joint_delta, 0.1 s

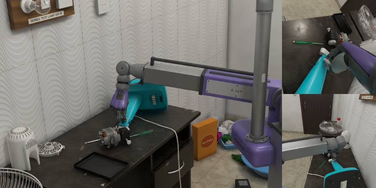R joints -61 96 239 21 -93 -93, 348 654 68, 28 -4 -96, -86 42 -27, 6, tips 15 37 122, 24 60 122, 5 58 122, -8 28 65, -17 31 56. Torso joints 468. Camera -1461 875 898, 92 -16 -37, -19 -98 -5

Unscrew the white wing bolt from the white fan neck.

R499500500500498496494t501500500i500501500m500501500r500500501l501500501
